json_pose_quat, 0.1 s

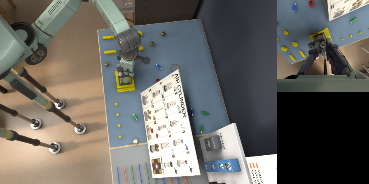R 500 -366 1006, 0 0 -100, -84 -54 1, 18. Base. Camera 224 -694 1938, 24 23 -95, 74 -68 2
{"arm": {"position": [0.500, -0.366, 1.006], "rotation": [0.002, 0.878, -0.479, -0.001], "gripper": 0.018}, "base": [0.000, 0.000, 0.000]}

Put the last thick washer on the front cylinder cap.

{"arm": {"position": [0.499, -0.366, 1.004], "gripper": 0.012}}
